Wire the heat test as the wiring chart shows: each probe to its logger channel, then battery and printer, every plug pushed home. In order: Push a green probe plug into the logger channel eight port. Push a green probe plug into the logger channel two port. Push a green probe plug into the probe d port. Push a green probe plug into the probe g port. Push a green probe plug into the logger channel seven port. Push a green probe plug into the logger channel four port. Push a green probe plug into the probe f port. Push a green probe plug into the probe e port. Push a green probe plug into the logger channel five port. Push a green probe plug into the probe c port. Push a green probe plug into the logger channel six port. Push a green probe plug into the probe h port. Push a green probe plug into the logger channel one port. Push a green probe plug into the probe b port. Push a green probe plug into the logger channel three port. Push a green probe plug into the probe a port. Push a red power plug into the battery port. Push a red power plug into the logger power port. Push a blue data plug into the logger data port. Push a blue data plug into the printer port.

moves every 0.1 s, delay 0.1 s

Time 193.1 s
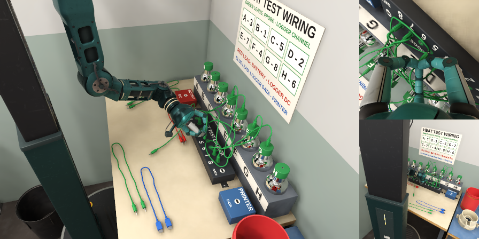C541 R528679433575563482493535593000t500490638i505503635m491505638e437614428

R510502497
R511500497
R511500497
R510500496
R510500497
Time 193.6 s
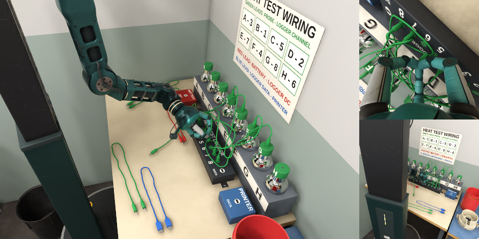C541 R533679432575564482493535593000t500490638i505503635m491505638e440613430

R511499497
R510500497
R503500499
R496500503
R493500504
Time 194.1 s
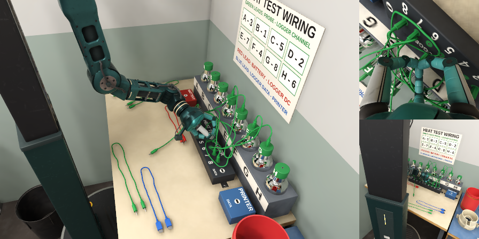C541 R536679431575564482493535593000t500490638i505503635m491505638e442613431

R493500504
R493500504
R493500504
R493500504
R494499504
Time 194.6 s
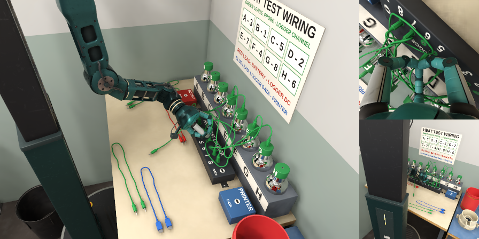C541 R532679433575563482493535593000t500490638i505503635m491505638e440613430

R498496505
R502493506
R503495505
hold
hold
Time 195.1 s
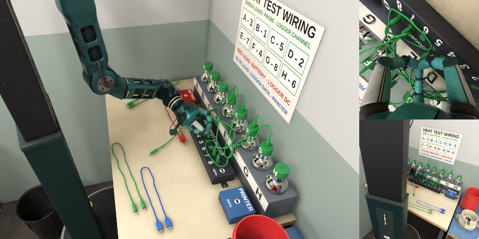C541 R532677436575564482493535593000t500490638i505503635m491505638e440613430

hold
R500501507
R499503513
R500505510
R500505503
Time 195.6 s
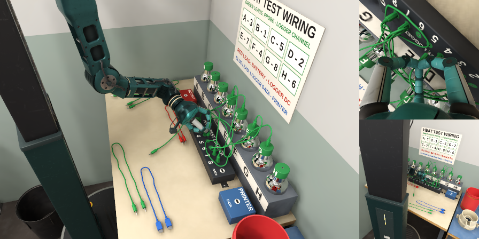C541 R532678439575563482493535593000t500490638i505503635m491505638e442613432

R501504498
R501502494500499501500
R501500491
R502500489
R502500489
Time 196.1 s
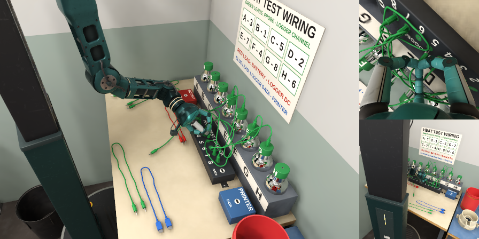C541 R533679436575564483492535593000t500490638i505503635m491505638e442613431

R502500489
R503500489
R503499490
R502499489
R502500490
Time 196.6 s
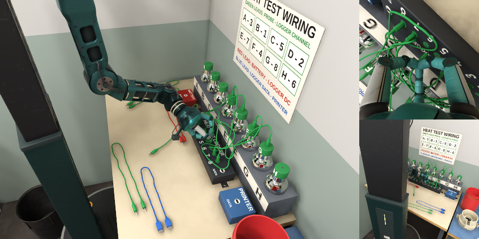C541 R534679430575564483492535593000t500490638i505503635m491505638e440614430

R501500494
R500500498
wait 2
R497500496
R495500492
R493500491
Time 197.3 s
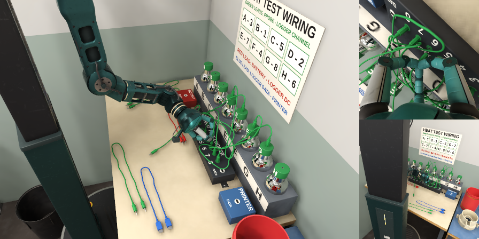C541 R534679427575564483492535593000t500490638i505503635m491505638e438614429

R494499492
R496499495
R499500499
R502500506
R503500512
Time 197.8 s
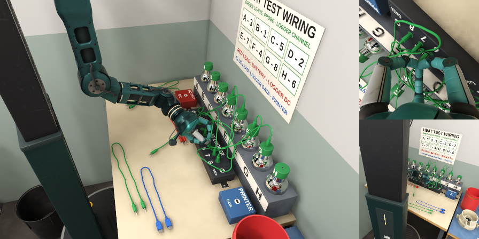C541 R532679425575564483492535593000t500490638i505503635m491505638e437614428

R503499515
R502500515
R503500515
R503499514
R499496512
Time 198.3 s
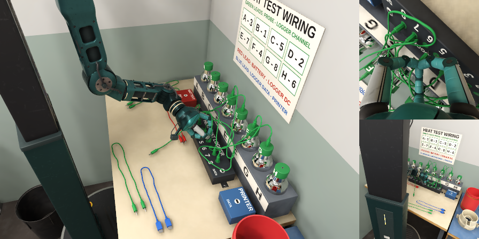C541 R533679433575564482492535593000t500490638i505503635m491505638e441613431

R496493509501500500500
R496495504
hold
R499500500
hold
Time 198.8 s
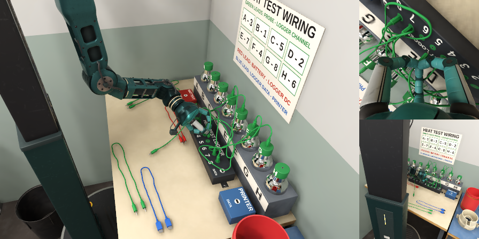C541 R532677436575564483492534594000t500490638i505503635m491505638e440614430

hold
R500502500
R500504500
R500505500
R500506500
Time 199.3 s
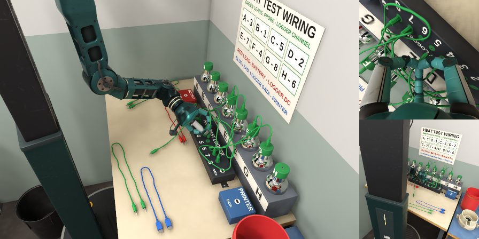C541 R532678436575564483492534594000t500490638i505503635m491505638e440613430

R500508500
R501508500
R500505500
Rt500518485i482490482m521488478
Rt500519483i480488479m523487475
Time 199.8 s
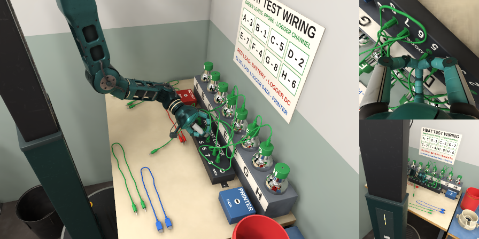C541 R532681436575564483492534594000t500490638i505503635m491505638e442613431

R500503500t500521481i478487476m525486472
Rt500522480i477487475m526485471
hold
hold
R500505500
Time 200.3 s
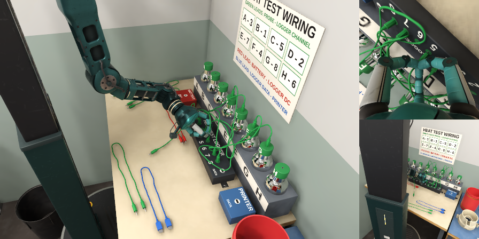C541 R532681436575564483492534594000t500491638i505503635m491505638e442613432

R500509500
R500512500
R499514500
R500512499
R499510499
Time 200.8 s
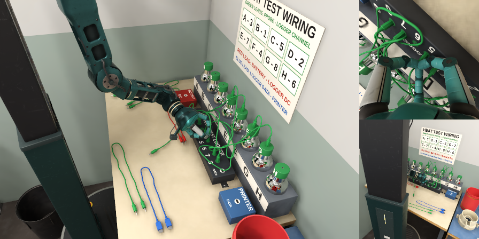C541 R532683436576562483493534594000t500490637i505503635m491505638e444613433

R499506499
R499502499
R499499499
R500498499
R500497500
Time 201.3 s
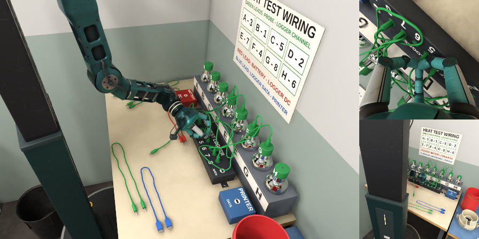C541 R532683436575564483492534594000t500491638i505503635m491505638e443613432

Rm526485470
R500498500
hold
hold
hold
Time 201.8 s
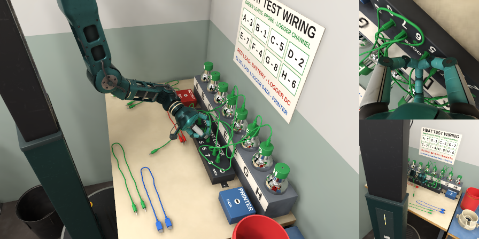C541 R532683436575564483492534594000t500491638i505503635m492505638e443613432

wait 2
Rt500520482i479488477m524486473
Rt500521481i478487476m525486472
Rt500515487i484491484m519489480
Rt500502495i499499495m505497492
R500500500t500492500i510506501m494503498
Rt500490500i511506502m492505499
Rt500490501i510506503m491505501
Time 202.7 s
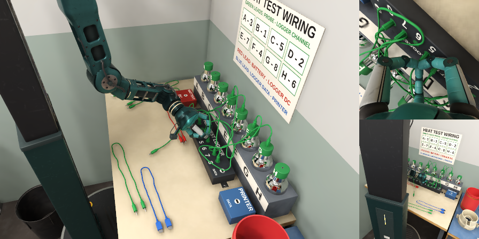C541 R532683436575564483492534594005t500488636i508505634m491505635e443613432

Rt500496499m492505501
Rt500500499i502501500m494503500
Rm496503501
hold
hold
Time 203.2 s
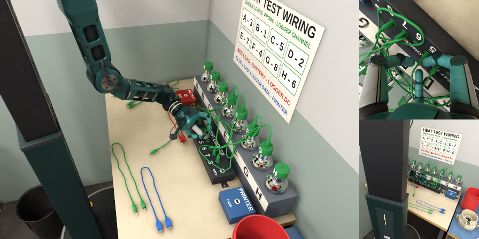C541 R532683435575564483492534594022t500482636i516509636m482511636e443613432

Rm499501501
R498497501m500500501
R491489503499500500500
R483480505498500501500
R474475503496500505500m501500500
R467474500495500510500
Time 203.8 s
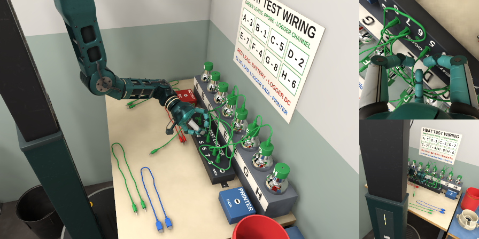C541 R525675437573566481491537592022t500482636i516509636m482510637e436614427

R463480497493498517500m502499499
R463487495491496523500
R465494495491495527500
R468500498492493529500
R472504500494491530500
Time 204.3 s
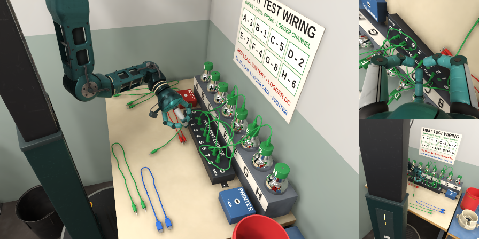C541 R505669435542587474467541585021t500482636i516509636m484509636e428613420

R475506502495489531500
R478509502495488531500
R481512501496487532500
R484515500497486532500
R486516500498485531500
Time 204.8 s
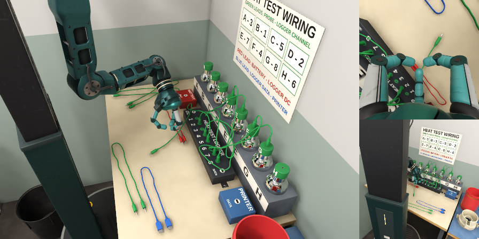C541 R491676435489595470428514568021t500482636i516509636m484509636e432613424

R487517500499483529500
R488518499501482528500
R490519498502483524500
R493519498503485519500
R494520498503489513500
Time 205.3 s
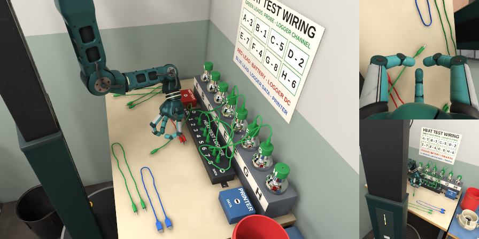C541 R485685435460584463413478545021t500482636i516509636m484509636e440614430

R494520497502494507500
R496513498501497503500
hold
hold
hold
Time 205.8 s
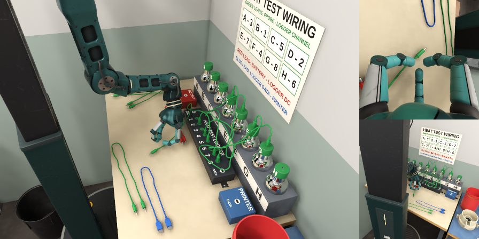C541 R484691434456582462413471539021t500482636i516509636m484509636e441613431

R496505496
R491510493500499500500
R488511491500498500500
R489511492
R493512495500499500500
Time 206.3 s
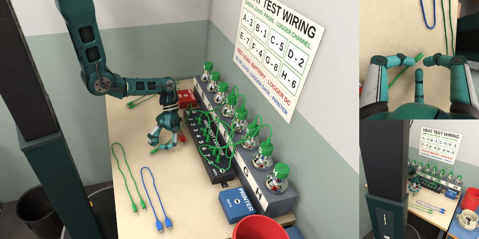C541 R479695430457582462412471537021t500482636i516509636m484509636e438614429

R498511498
R501509500
R501507500
R501504500
Rm500500501
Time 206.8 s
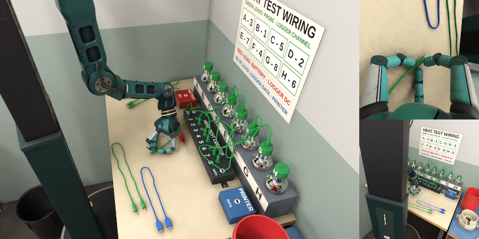C541 R479699430457582461412471537020t500482636i516509636m484509635e439613429

hold
hold
Rt500504501i496498500m503498501
hold
Rt500504500i496498500m504498500
